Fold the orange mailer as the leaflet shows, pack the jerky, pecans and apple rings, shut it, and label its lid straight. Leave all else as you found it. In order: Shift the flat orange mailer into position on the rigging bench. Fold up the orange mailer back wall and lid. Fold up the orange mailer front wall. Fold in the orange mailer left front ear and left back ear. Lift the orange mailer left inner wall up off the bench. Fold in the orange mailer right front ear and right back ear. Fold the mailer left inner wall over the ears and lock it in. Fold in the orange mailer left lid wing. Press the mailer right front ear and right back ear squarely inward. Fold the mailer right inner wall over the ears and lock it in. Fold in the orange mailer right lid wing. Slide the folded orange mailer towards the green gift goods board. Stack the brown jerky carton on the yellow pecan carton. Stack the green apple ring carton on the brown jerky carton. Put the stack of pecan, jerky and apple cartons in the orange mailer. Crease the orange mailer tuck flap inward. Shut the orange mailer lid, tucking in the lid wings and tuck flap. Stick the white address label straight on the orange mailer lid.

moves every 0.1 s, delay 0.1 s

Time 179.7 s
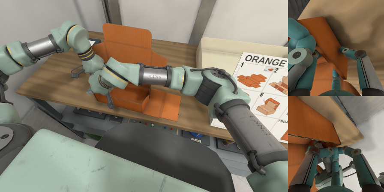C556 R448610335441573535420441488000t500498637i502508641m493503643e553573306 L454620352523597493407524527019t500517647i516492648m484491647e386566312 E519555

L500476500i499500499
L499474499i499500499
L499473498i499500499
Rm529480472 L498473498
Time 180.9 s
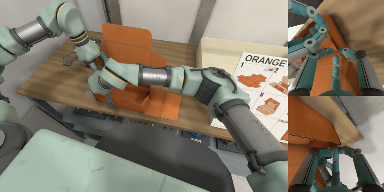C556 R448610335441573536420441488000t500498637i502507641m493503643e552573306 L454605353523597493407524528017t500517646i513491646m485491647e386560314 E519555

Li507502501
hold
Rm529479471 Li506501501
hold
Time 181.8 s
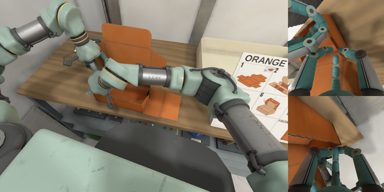C556 R448610335441573536420441488000t500498637i502507641m493503643e552573306 L454605353522597492407524527014t500515647i513492647m487492647e387560314 E519555

L498503498t500495500i495503499m505503499
R501509498498500500500i475481475m529480472 L498503498t500495500i496503500m505503499
L499504498t500495500i496503500m505503500
L499505499t500495500i497503500m504503500
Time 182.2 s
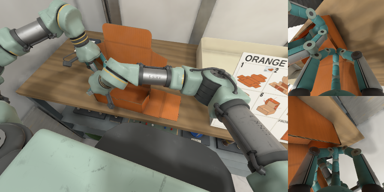C556 R448610335441573535420441488000t500498637i502507641m493503643e552573306 L454606353523597492407524528002t500509647i507495646m492495647e386560314 E519555

L499506499t500495497i494505496m507504496
Rm529481472 L500506499t500494497i494505496
L500506499t500495498i494504497m507504497
Rt500514489i476481476m529482473 L500508498m506504497
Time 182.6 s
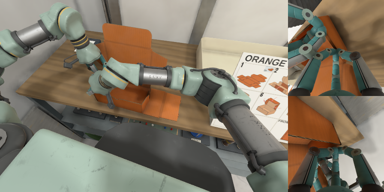C556 R448610335441573535420441488000t500498637i501508641m493502643e553573306 L453608353523597493407524528000t500507647i506496647m493496647e386561313 E519555

Rt500514488i475481475m529482472 L500510498
L500513498
Ri476481475 L500516498t500489494i486509491m515509491
Ri476480475 L500517499t500478486i474516479m527516479
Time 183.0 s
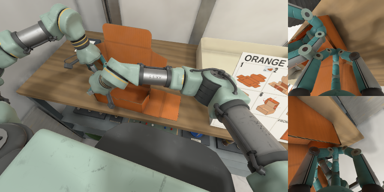C556 R448610336441572535420441488000t500498637i501507641m493502643e552574307 L453608353524597494407524528000t500507647i506496647m493496647e386561314 E519555

Lt500470477i465521465m536521465
Rm529482472 L500517498i466521466
Lt500471478m535521467
hold
Rm529481472
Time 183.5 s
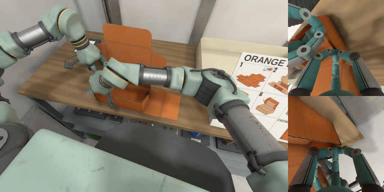C556 R448610336441572535420441488000t500498637i501508641m493502643e552574307 L453609354524597494407524528000t500505646i504496645m495496645e385561314 E519555

hold
Rt500515488i477480474m529482472
hold
Ri476480475
Ri476481475
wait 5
Rt500515489i475482476
hold
Rm529481472
Ri476481475
R501509498
Rt500515488m529482472
Ri477480475
Rm529483472
hold
Rm530483473
hold
hold
hold
hold
Ri477479475
Rm529482472
hold
hold
Ri477479474
hold
Rm529483473
hold
Rt500516489m530483473
Rm530484473
hold
Rt500515488
Ri477479475
Ri477480475m530484473
hold
Rm530483473
hold
hold
hold
Ri477479474m529482472
hold
hold
hold
Ri477480475
Rm530483473 L500514498t500475481i470519471m531519471
L500510498t500495493i489509489m512508489
L500505498t500521500i516493500m485492500
L500500498t500527501i528485502m473485502
L498493496i532483502m474485503
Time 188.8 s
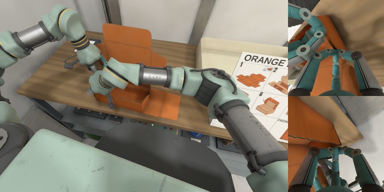C556 R448610336441572535420441488000t500498637i501508641m493503643e552574307 L453609354523597493407524528000t500509644i505495643m493496643e386561314 E519555

Rm529482472 L494488492t500516501i532485502m477487503
L486484489i527490499m490495500
Rt500513490i479480477m528482475 L478482486i525492499m494497500
Rt500509494i484483485m522485483 L473482485501502498500i526497499
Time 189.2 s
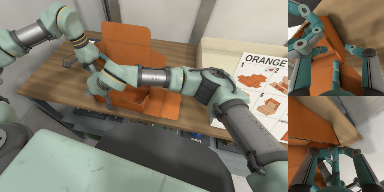C556 R447610333441572536420442485000t500498637i501508641m493503643e551573306 L452607353522597493406523527055t500536647i524477646m467480647e385560312 E519555

Rt500481507i514500506m492502505 L473486485501506497500i526501499m498500500
Rm492500504 L476490487503511496500i529504500m500501500
Rt500480508i511499504m493498503 L480491490504516495500i532504501m502501500
Rt500481509i506499501m497498501 L486489497507518494500i514499501
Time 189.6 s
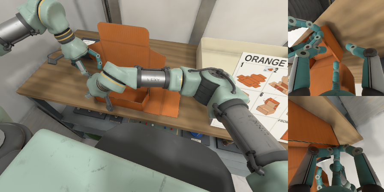C556 R448611334442572537420442486001t500497635i509509645m492505646e552573307 L442601350524597492408525530063t500538647i536479645m465480646e379556306 E519555

Ri504498501m502499500 L488488501507519493500i490503502
Rt500478511i506500501m504499500 L489488503507519493500i483503502
Rm504499500 L489489503506519493500i485503501
Rt500483509i499497498m506498496 L489489503506519493500
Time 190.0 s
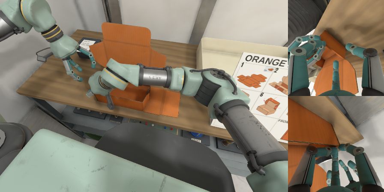C556 R448611335441573535420441488004t500496635i512509646m490503647e553574307 L438597349530595494420529553065t500538647i541479647m466481646e375554300 E519555

Rt500493505i483488488m519490485 L489489503506519493500
Rt500503500i471481476m529484472 L489488503506519493500
Rt500506499i471481474m531482468 L489488502506519493500
Ri477484480m530482470 L490488502506520493500
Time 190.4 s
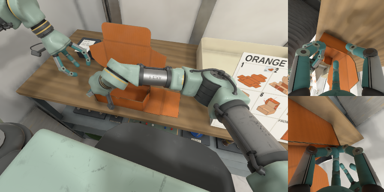C556 R448611335441573535420441488000t500497634i504506640m495503645e553574306 L433593351538592492441531575060t500538647i534481647m467481646e374552297 E519555

Rt500505500 L490489502506520493500
Rm530481470 L490489503506519493500
Ri477483479m531481469 L491489504507518493500
Rt500506500i476482479m532480469 L494489505507518493500
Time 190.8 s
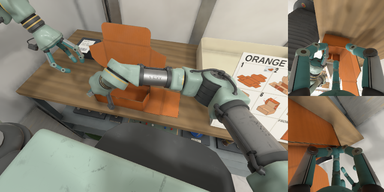C556 R449611335441573535420441488000t500497634i504506641m495504645e553574306 L429589352544589489462529588060t500538647i534481647m467481646e373552297 E519555

Rt500503502i480484484m528482475 L498489506508518492500
L502489509508518492500
Rt500503500i479484482m529481473 L505489511509518492500
Rm530481473 L508489513509517492500
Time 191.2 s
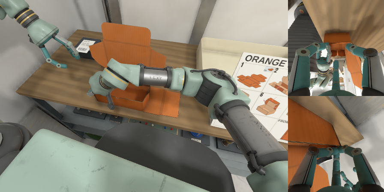C556 R449611335441573535420441488000t500498635i504507642m495505646e553574306 L428585354550586487486522596060t500538647i534481647m467481646e374552298 E519555

L510489514510516491500
Rt500503500 L512489515510516491500
L513489515510516491500
L514489515510516491500
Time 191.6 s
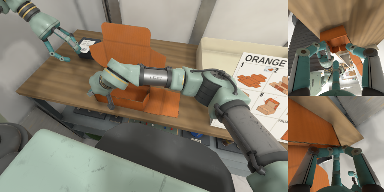C556 R449611335441573535420441488000t500498635i504507642m495505646e553574306 L431581360556582486510510599060t500538647i534481647m467481646e378553304 E519555

Ri478483481 L514489515510516491500
L514488515510516491500
L513489515511516491500
Rt500504500m530481472 L513489515511516491500
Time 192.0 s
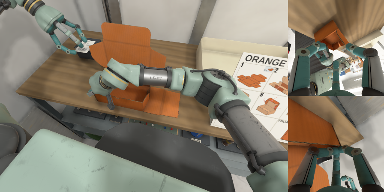C556 R449611334441573535420441488000t500498635i504507642m495505646e553574306 L437577366562577484531495595060t500538647i534481647m467481646e383553310 E519555

L513489515510516491500
L512490513508513492500
L507494507505507495500
hold
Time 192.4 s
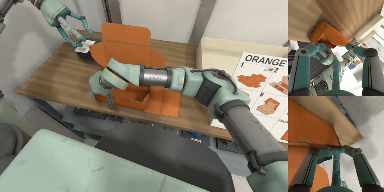C556 R449611334441573535420441488000t500499636i504507642m495505647e553574306 L441573371567571480548479585060t500538647i534481647m467481646e389552317 E519555

Rt500487511i504498504m499498500 L500499499
hold
Rt500488510i503497503
Rt500490509i501495502
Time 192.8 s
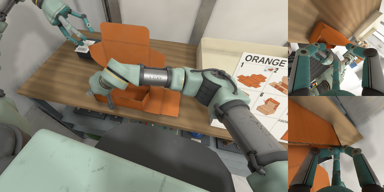C556 R449611334441573535421440488000t500500638i505508645m492507648e553574306 L442573372568571480549477584060t500538647i534481647m467481646e389552318 E519555

Rt500491508i500494501
Rt500491508i499493501 L501500500
Rt500492508 L501501500
Rt500493507
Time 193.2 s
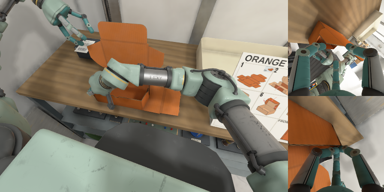C556 R448610334440572535421440488000t500501639i505510647m491507649e553574306 L442573372568571480549477584060t500538647i534481647m467481646e389552318 E519555

Rt500494507i499492499
Rt500497503i489486492m515489491
Rt500506496i475477479m529481478
Rt500515487i465471462m539475462
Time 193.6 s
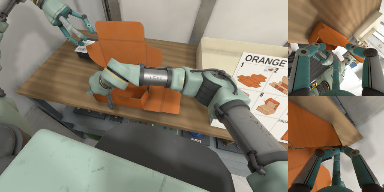C556 R448611334440572535421440488003t500504641i505511649m490508649e553574306 L442574372568571480549477584060t500538647i534481647m467481646e389552318 E519555

R503508500t500516487i465471462m539475461 L502502499
R504507500t500514490i468472466m537476465 L504507500499498500500
R505507500t500510493i472474472m534479471 L506510500499497501500
R506507500t500507496i477477478m530482477 L507511500499496501500
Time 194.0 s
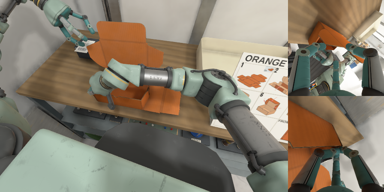C556 R449611334440572535421440488002t500505639i501511647m491506649e554574306 L442575372568570480548477585060t500538647i534481647m467481646e389553317 E519555

R506507500t500503498i481479483m526484482 L507510500499496500500
R506507500t500500501i486482488m521487487 L507511500498496500500
Rt500496503i491485492m515490491 L505507500
R504507501t500494504i494487494m513492493
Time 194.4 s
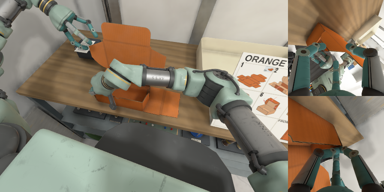C556 R450611334440572535421440488001t500504640i502511647m491506649e555574306 L445579373569570482544479587060t500538647i534481647m467481646e389556317 E519555

hold
L501499499
hold
L501500499
L505504499
L510508498499499501500
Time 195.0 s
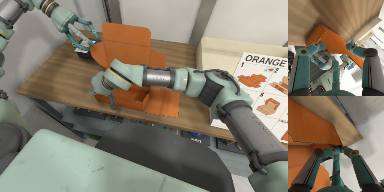C556 R451611334440572535421440488002t500503640i503511648m490507649e555574306 L446580373569571483543480588060t500538647i534481647m467481646e389556317 E519555

L513512498498497501500
L512512499497496501500
L509511499495495501500
L508509498493493502500
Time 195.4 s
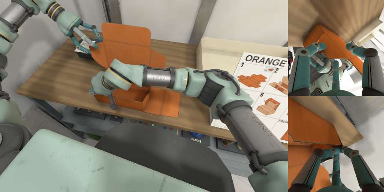C556 R451611334440572535421440488002t500503640i503511648m490507649e555574306 L449584373569571483541482590060t500538647i534481647m467481646e389559317 E519555

L505505497491490502500
L502502497489488503500
Ri493486494 L500500496487487503500
L500500494486486504500e498497499
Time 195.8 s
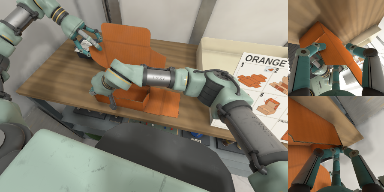C556 R451611334440572535421440488002t500503640i503511648m490507649e555574306 L451587372569571483530493595060t500538647i534481647m467481646e389560317 E519555

L501500493486486504500i499500500
L502500492487486504500
L503499491487486503500
L502499490487487503500i498499500
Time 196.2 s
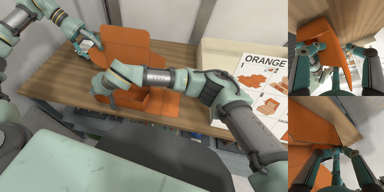C556 R451611334440572535421440488002t500503640i503511648m490507649e556575306 L451588370568571483513512598060t500538647i534482647m467481646e388560315 E519555

L502499492491491502500
Li497497499
hold
L501498499i497496500
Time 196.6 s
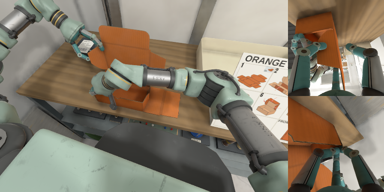C556 R451611334440572535421440488002t500503640i503511648m490507649e556575306 L452588368568571483500524597060t500538647i534483647m467480646e386560313 E519555

Li498495500
L501498499499499500500t500496500i496498500m502502500
L502498495496496501500t500489500i490503500m500501500
L503498491492492502500t500493498i491504498m508506498
L505497489490489503500t500483493i477511491m524514491
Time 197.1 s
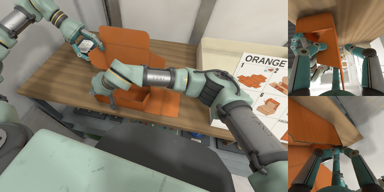C556 R451611334440572535421440488002t500503640i503511648m490507649e556575306 L452588367568571483498525597054t500533647i531484646m467481647e386560313 E519555

L506497489489488503500t500474487i466516481m537521481
L507497489488488503500t500475488i468514481m535520479
L507498490488488503500t500484493i479507489m526516483
L506499493488487503500t500517509i520485513m486494507
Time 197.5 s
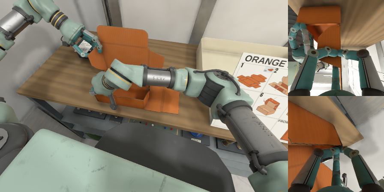C556 R451611334440572535421440488001t500503640i503511648m490507649e555575306 L453587364568571483484538591005t500510637i507502634m489492640e384560312 E519555

L506501495487486503500i525480515m482492509
L507502495486486503500i527477514m479492508
L507502496486487503500t500504501i521480508m484495504
L505501497490491502500i511485503m491497502
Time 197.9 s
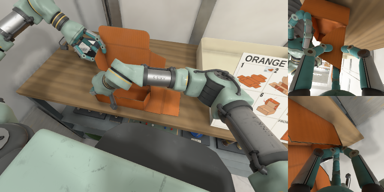C556 R451611334440572535421440488001t500503640i503511648m490507649e556574306 L455587362568571483467551580039t500526646i526490647m476485648e384560311 E519555

L503500499495495501500i503490502m496499501
Lt500501500i498494500m502501499
Li494499499m507503498
Li490507498m508503498
